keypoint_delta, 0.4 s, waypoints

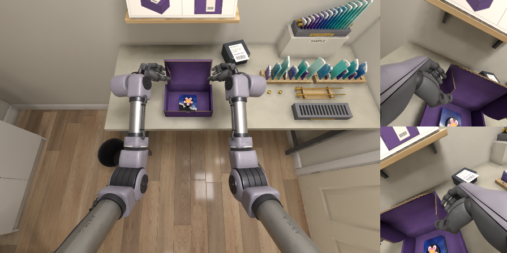R 98 627 485, -77 59 23, 43 22 88, 37, tips 15 23 125, 23 79 125, 5 70 125, -13 69 122, -33 70 109. L -111 627 486, 77 59 23, 43 -22 -88, 38, tips 15 -22 125, 23 -78 125, 5 -71 125, -13 -70 121, -33 -69 110. Base. Head 0 69. Camera 1661, 0 93 36, 100 0 0

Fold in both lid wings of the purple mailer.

R552502516503502484487499475t500501500i499488500m500499500r500501500l500501500 L448502517496501483512499475t500499500i499509500m500500500r500500500l500498500 B500500500
